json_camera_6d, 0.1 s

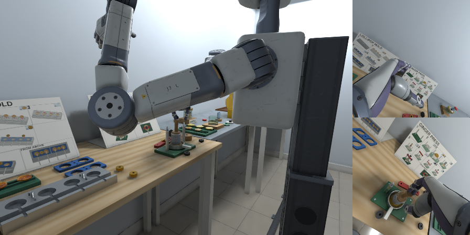R 23 -2 1014, -1 98 19, -85 -11 51, 36, tips 15 21 124, 24 73 125, 7 72 125, -10 41 66, -21 39 59. L -216 -299 773, 17 16 97, 99 -5 -16, 96, tips 15 12 123, 21 -106 124, 4 -106 125, -13 -107 122, -28 -104 102. Base. Camera 368, 1 -98 -19
{"right": {"position": [0.023, -0.002, 1.014], "rotation": [-0.527, 0.158, -0.835, -0.850, -0.113, 0.515], "gripper": 0.036, "thumb": [0.015, 0.021, 0.124], "index": [0.024, 0.073, 0.125], "middle": [0.007, 0.072, 0.125], "ring": [-0.010, 0.041, 0.066], "little": [-0.021, 0.039, 0.059]}, "left": {"position": [-0.216, -0.299, 0.773], "rotation": [-0.022, -0.986, 0.163, 0.985, -0.049, -0.163], "gripper": 0.096, "thumb": [0.015, 0.012, 0.123], "index": [0.021, -0.106, 0.124], "middle": [0.004, -0.106, 0.125], "ring": [-0.013, -0.107, 0.122], "little": [-0.028, -0.104, 0.102]}, "base": [0.000, 0.000, 0.000]}

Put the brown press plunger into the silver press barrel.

{"right": {"position": [0.021, 0.012, 1.018], "rotation": [-0.527, 0.158, -0.835, -0.850, -0.113, 0.515], "gripper": 0.037, "thumb": [0.015, 0.021, 0.124], "index": [0.024, 0.073, 0.125], "middle": [0.007, 0.072, 0.125], "ring": [-0.010, 0.041, 0.066], "little": [-0.021, 0.039, 0.059]}, "left": {"position": [-0.217, -0.298, 0.773], "rotation": [-0.023, -0.986, 0.163, 0.985, -0.050, -0.163], "gripper": 0.096, "thumb": [0.015, 0.012, 0.123], "index": [0.021, -0.106, 0.124], "middle": [0.004, -0.106, 0.125], "ring": [-0.013, -0.107, 0.122], "little": [-0.028, -0.104, 0.102]}, "base": [0.000, 0.000, 0.000]}
